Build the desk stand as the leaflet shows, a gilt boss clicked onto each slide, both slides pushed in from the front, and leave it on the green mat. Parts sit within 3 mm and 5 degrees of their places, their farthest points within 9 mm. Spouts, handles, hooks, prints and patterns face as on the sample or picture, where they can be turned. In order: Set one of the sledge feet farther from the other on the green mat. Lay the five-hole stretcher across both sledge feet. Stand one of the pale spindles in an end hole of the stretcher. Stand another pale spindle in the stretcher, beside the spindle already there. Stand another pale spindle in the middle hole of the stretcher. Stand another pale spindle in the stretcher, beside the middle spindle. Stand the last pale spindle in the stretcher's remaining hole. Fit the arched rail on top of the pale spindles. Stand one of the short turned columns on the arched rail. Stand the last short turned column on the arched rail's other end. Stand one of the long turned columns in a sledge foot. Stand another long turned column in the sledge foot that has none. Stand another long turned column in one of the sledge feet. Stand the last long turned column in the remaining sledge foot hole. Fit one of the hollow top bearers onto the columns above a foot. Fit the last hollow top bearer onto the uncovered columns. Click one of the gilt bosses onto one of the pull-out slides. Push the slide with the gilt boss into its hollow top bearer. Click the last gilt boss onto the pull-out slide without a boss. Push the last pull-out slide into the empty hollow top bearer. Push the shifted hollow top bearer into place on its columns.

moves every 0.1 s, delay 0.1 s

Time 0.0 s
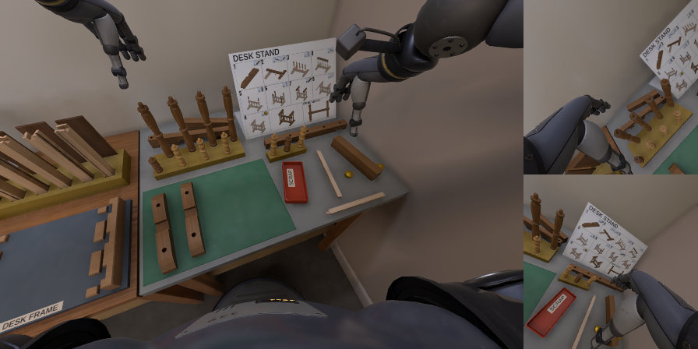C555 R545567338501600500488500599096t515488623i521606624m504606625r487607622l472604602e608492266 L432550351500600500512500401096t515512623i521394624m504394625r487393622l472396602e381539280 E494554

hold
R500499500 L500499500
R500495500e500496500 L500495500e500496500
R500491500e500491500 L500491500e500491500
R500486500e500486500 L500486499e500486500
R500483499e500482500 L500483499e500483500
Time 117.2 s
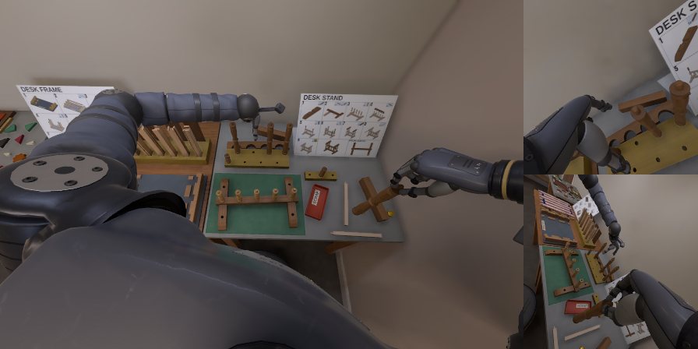C562 R577596291495600507434491575000t515538624i516559625m507544567r490541560l479540554e615603217 L493653384503600498503498400096t515512623i524398626m507394625r490460566l479461560e419580331 E527562

L504555511496502501500e526521500
L504553510496502502500
L504548509496502501500
L503538506
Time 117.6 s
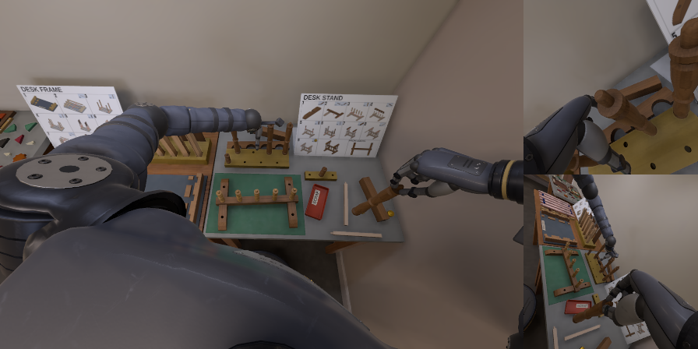C562 R577596291495600507434491575000t515538624i516559625m507544567r490541560l479540554e615603217 L495676388500600491499491400096t515512623i524396625m507394625r490460566l479461560e430589331 E527562

L501527503499500500500
L500516501
L499508500
L500503500
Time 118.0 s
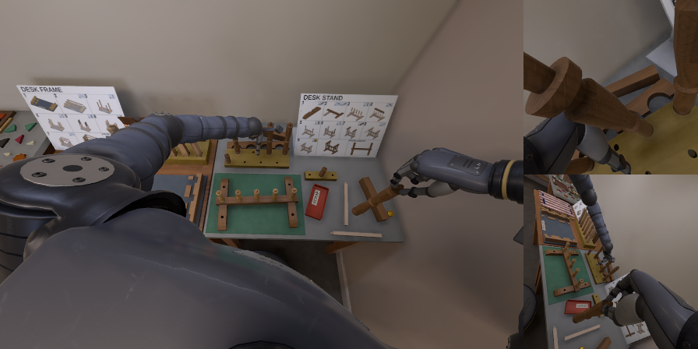C562 R577596291495600507434491575000t515538624i516559625m507544567r490541560l479540554e615603217 L495687389500599489498489401096t515512623i524396625m507394625r490460566l479461560e437595329 E527562

hold
hold
hold
hold
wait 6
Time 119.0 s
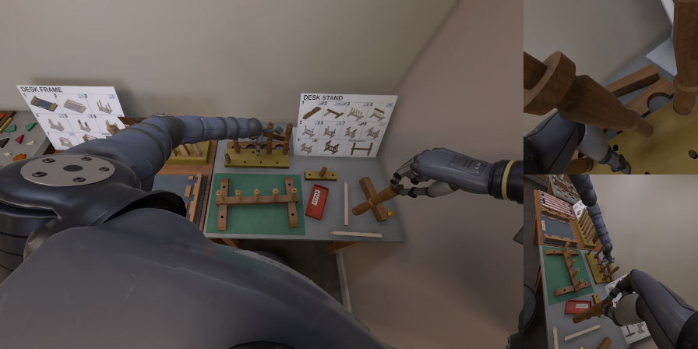C562 R577596291495600507434491575000t515538624i516559625m507544567r490541560l479540554e615603217 L495687389500599489499489401096t515512623i524396625m507394625r490460566l479461560e438596329 E527562

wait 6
L500502500
L500506500
L500510500
L499512500500501501500
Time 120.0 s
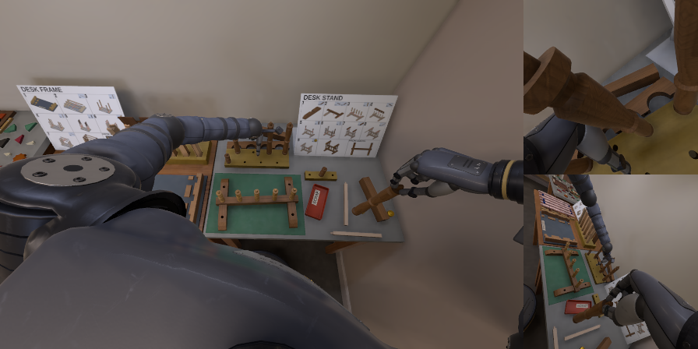C562 R577596291495600507434491575000t515538624i516559625m507544567r490541560l479540554e615603217 L495688389500599489499489401096t515512623i524396625m507394625r490460566l479461560e438596329 E527562

L500512499
L499511499
L500507498
L500503497
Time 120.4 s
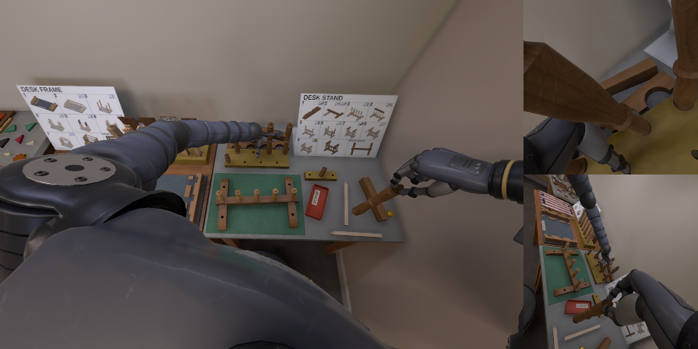C562 R577596291495600507434491575000t515538624i516559625m507544567r490541560l479540554e615603217 L495693389499599489498489401096t515512623i524396625m507394625r490460566l479461560e441598328 E527562

L500501496
L499500495
L499500495
L500500495i500499499
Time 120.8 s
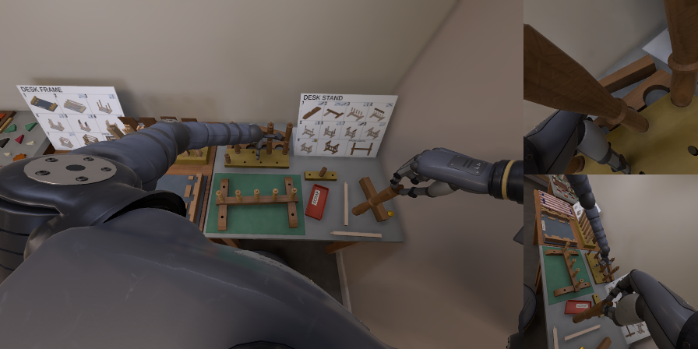C562 R577596291495600507434491575000t515538624i516559625m507544567r490541560l479540554e615603217 L495694388499599489498489401096t515512623i524395625m507394625r490460566l479461560e441599327 E527562

Rt499505499 L500500496
Li500498499
L500501498
hold
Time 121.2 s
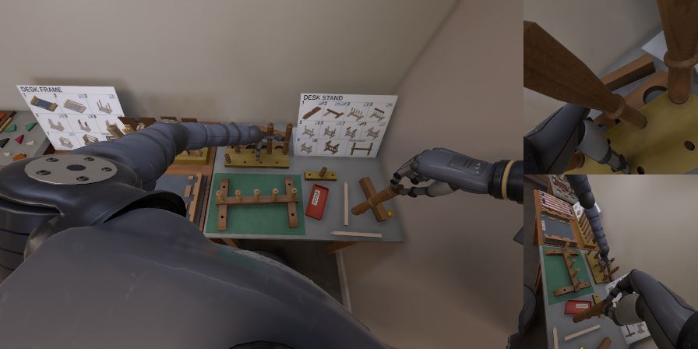C562 R577596291495600507434491575000t515538625i516559625m507544567r490541560l479540554e615603216 L495694386499599489498489401096t515512623i524395624m507394625r490460566l479461560e440599327 E527562

hold
hold
hold
hold
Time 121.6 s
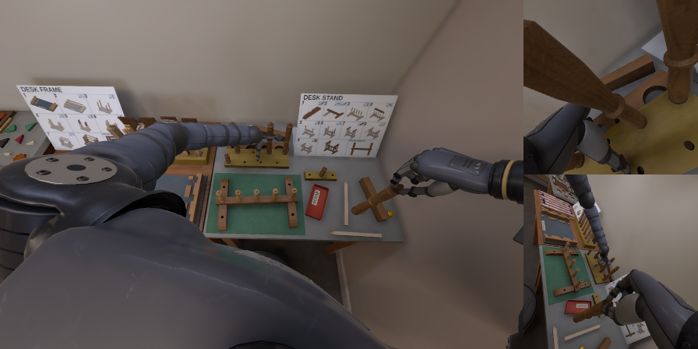C562 R577596291495600507434491575000t514538625i516559625m507544567r490541560l479540554e615603217 L495694386499599489498489401096t515512623i524394624m507394625r490460566l479461560e440599327 E527562

hold
hold
hold
hold
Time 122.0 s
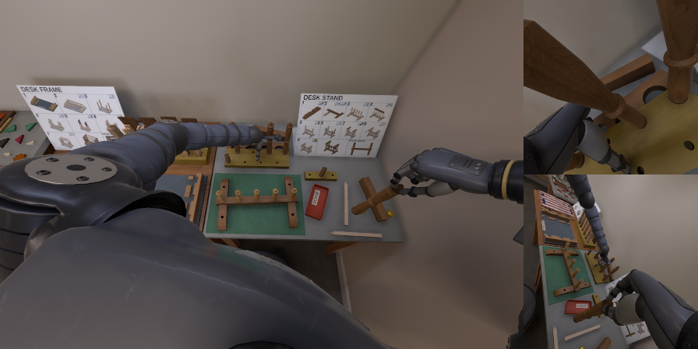C562 R577596291495600507434491575000t514538625i516559625m507544567r490541560l479540554e615603217 L495694386499599489498489401096t515512623i524394624m507394625r490460566l479461560e440599327 E527562

hold
Rt501505498
hold
hold
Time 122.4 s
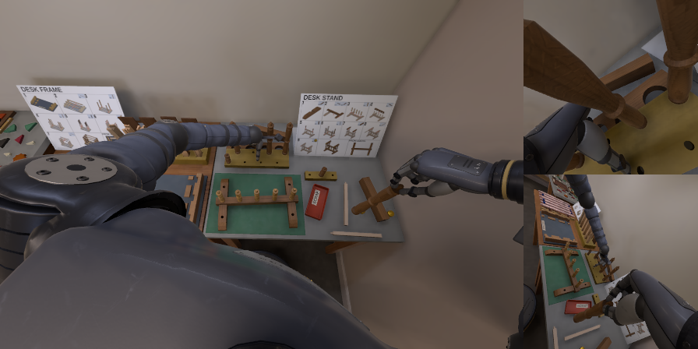C562 R577596291495600507434491575000t515538624i516559625m507544567r490541560l479540554e615603217 L495694386499599489498489401096t515512623i524394624m507394625r490460566l479461560e440599327 E527562

hold
Li500499499
hold
Li500498499
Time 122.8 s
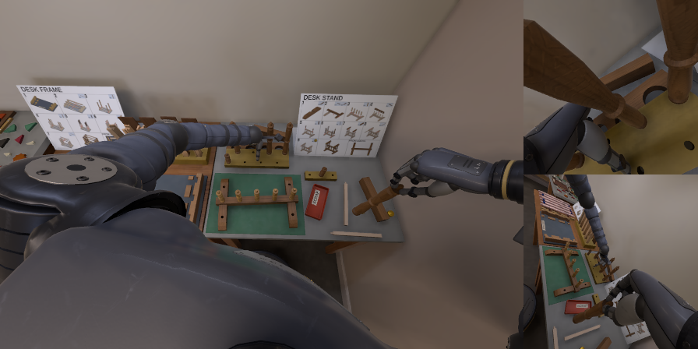C562 R577596291495600507434491575000t515538624i516559625m507544567r490541560l479540554e615603217 L495694386499599489498489401096t515512623i524394624m507394625r490460566l479461560e440599327 E527562

hold
Li500497498
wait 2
L500500498i501497498
Li501497498
L500500497499499500500i501497498
L500500496e500497502
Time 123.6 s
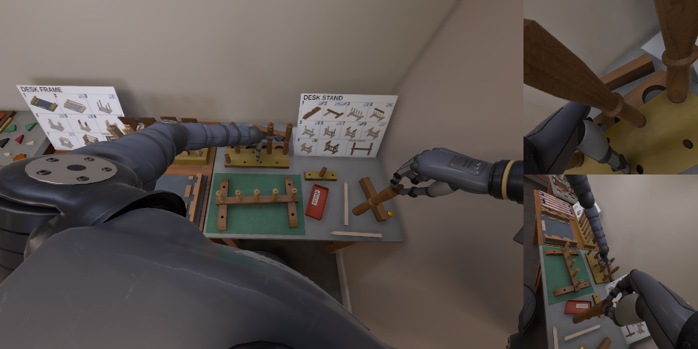C562 R577596291495600507434491575000t515538624i516559625m507544567r490541560l479540554e615603217 L495694386499599489498489401096t515512623i524392624m507393625r490460566l479461560e440599327 E527562

L500498497m499502501
L500496498
L500494498m499504501
L500493497501500500500i500500499
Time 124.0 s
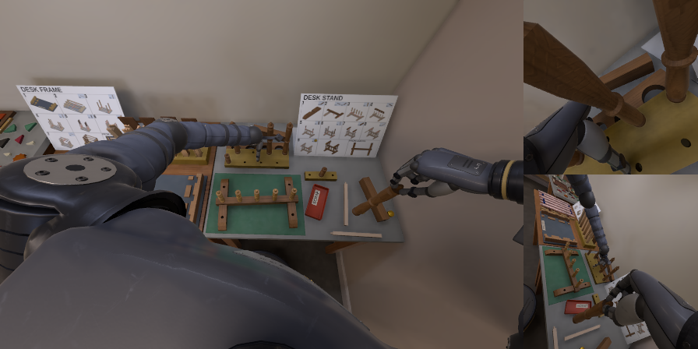C562 R577596291495600507434491575000t515538624i516559625m507544567r490541560l479540554e615603216 L495694385499599488499488401096t515512623i524391623m506391625r490460566l479461560e439598327 E527562

L500493497m500505501
L500494496i500500499m500506501
L500495496501500500500i501501499
L500496496m500507502
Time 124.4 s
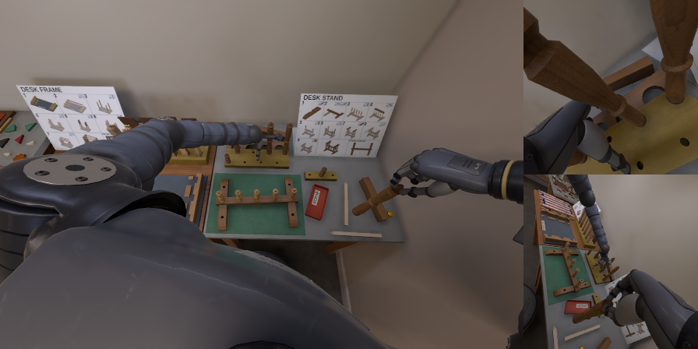C562 R577596291495600507434491575000t515538624i516559625m507544567r490541560l479540554e615603216 L495691385499599490499490401096t515512623i524391623m506391625r490460566l479461560e437597327 E527562

L500496495m500508502
L500496495
L500496494500500499500m499509501
L500497493i500500499
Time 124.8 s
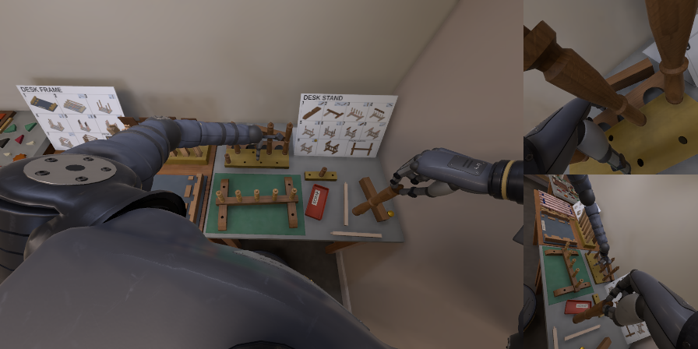C562 R577596291495600507434491575000t515538624i516559625m507544567r490541560l479540554e615603216 L495689384499600491499491400096t515512623i524392623m507391625r490460566l479461560e436597327 E527562

L500498493500500500500m499509501
Rt502505499 L500499493i500499499m500509501
L500500493500500500500
L499501493i500497498
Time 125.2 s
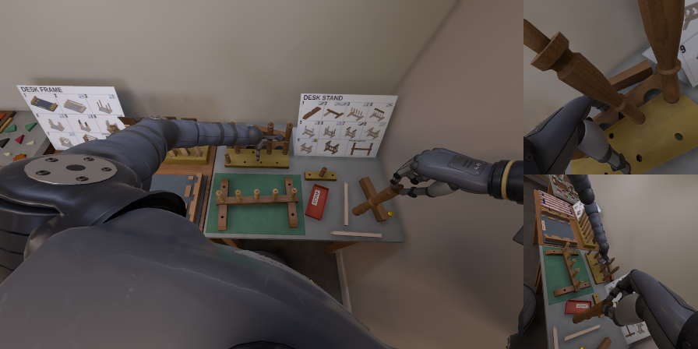C562 R577596291495600507434491575000t515538624i516559625m507544567r490541560l479540554e615603217 L495687382500600492499492400096t515512623i524394624m506394625r490460566l479461560e434596327 E527562

L499501493i500496498
L499502493499500500500i500495497
L499502493i500497499
L499503493499500500500i500499500m500503502
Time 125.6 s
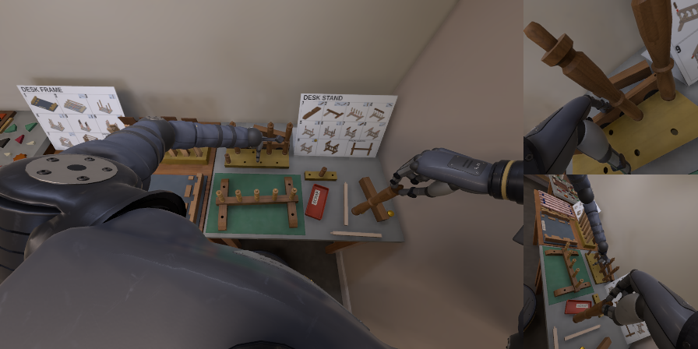C562 R577596291495600507434491575000t516538625i516559625m507544567r490541560l479540554e615603217 L495687380500600494499494400096t515512623i524395624m506397625r490460566l479461560e432597327 E527562

Rt499504499 L499502495m500498501
L499503495500500500500m500497501
L499503496m501498500
Lm501498500
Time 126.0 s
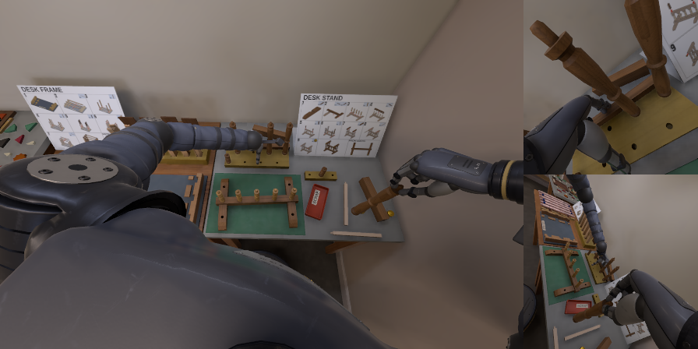C562 R577596291495600507434491575000t515538625i516559625m507544567r490541560l479540554e615603217 L495687378500600495498495400096t515512623i524394624m506397626r490460566l479461560e431597326 E527562

hold
Lm500499500
hold
hold
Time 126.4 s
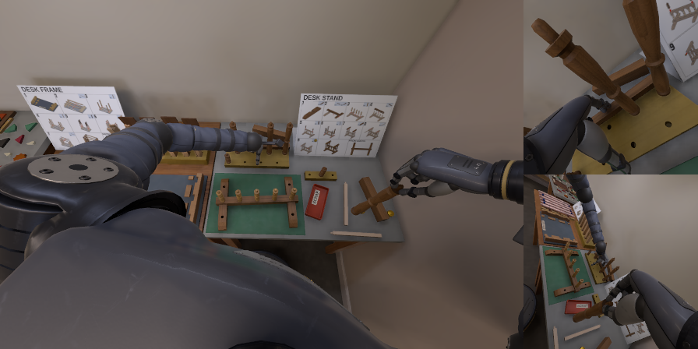C562 R577596291495600507434491575000t515538625i516559625m507544567r490541560l479540554e615603217 L495687377500600495499495400096t515512623i524394624m507395626r490460566l479461560e430597326 E527562

L500500500t500495501i500506501m500506500
L500499501t500488501i500512501m500512500
L500497503t500488501i500514501
L500495505500500500500t500487500i500512500m500512500
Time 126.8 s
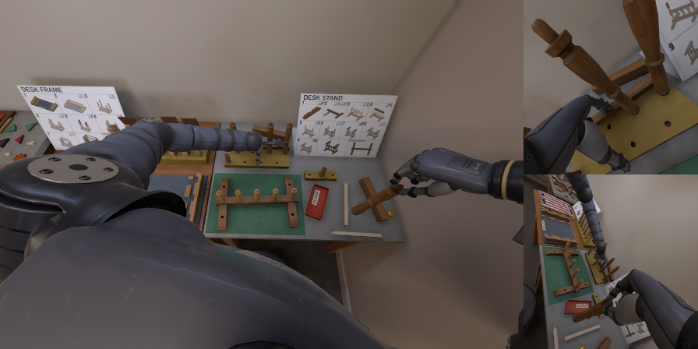C562 R577596291495600507434491575000t515538625i516559625m507544567r490541560l479540554e615603217 L495687377500600494499494400091t515506624i523401625m506400625r490460566l479461560e430597326 E527562

L500496507501500500500t500488500i500511500m500512500
L500498508t500487500i500511500m500512500
L501500509502500500500t500487500i500511500m500512500
L501500510t500489500i500511500m500511500
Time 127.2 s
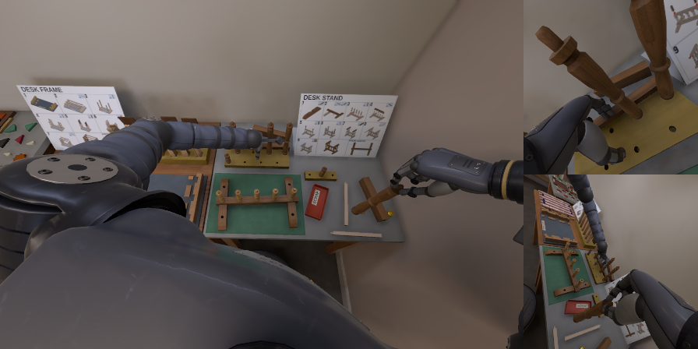C562 R577596291495600507434491575000t515538625i516559625m507544567r490541560l479540554e615603217 L495686380500600495498495400059t515490624i523417626m506416625r490460566l479461560e431596326 E527562

L500500510502500500500t500499500i500501500m500502500l500500499
L499500510502500500500t500494499i500503499m500503499r500500498l500499498
L500500509502500500500t500497500i500502500m500503500r499500500l500500499
L501500509502500500500t500497500i500504500m500503500r500500499
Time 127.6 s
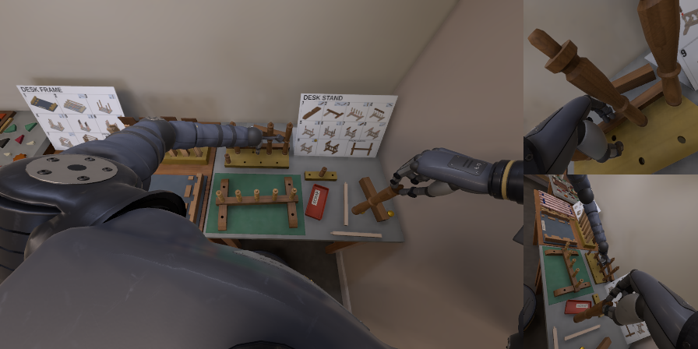C562 R577596291495600507434491575000t515538625i516559625m507544567r490541560l479540554e615603216 L495686384500600498499498400043t515482624i523424625m506424625r490460566l479461559e432597327 E527562

L501500509502500500500i500502500r500500501l500500501
L500501509502500500500t500496500i500502500m500502500
L500500509t499500500i501500500m500501500e505498503
L500500508501500500500t500501500i500499500e505497503
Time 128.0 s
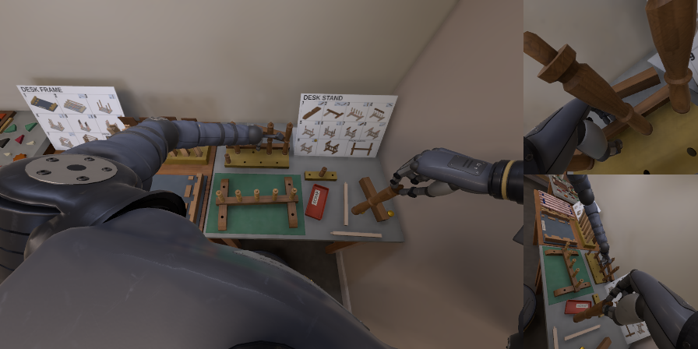C562 R577596291495600507434491575000t515538625i516559625m507544567r490541560l479540554e615603217 L495686388500600501498501400035t515478624i523428625m506428625r490460566l478461559e435597327 E527562

L500500506501500500500i500499500m500499500
L500500504
hold
hold
